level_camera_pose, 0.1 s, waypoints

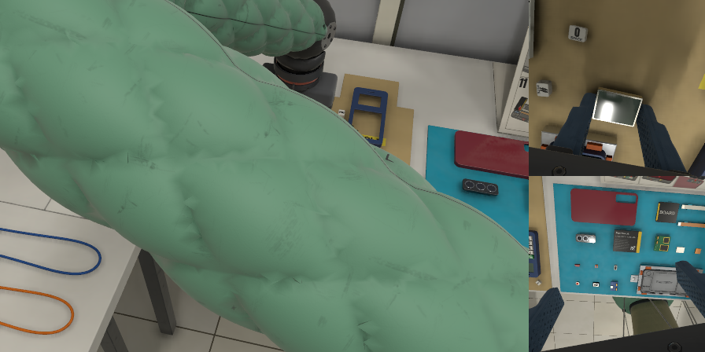R 424 348 531, 0 100 0, 100 0 8, 110. L 57 633 611, 0 100 0, 97 0 -23, 41. Base. Camera 1458, 1 77 64, 100 -2 0
R606587383500600500600500508110 L514658403500600500597500477041 B500500500

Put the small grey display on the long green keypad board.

L513652401500600500597500477039
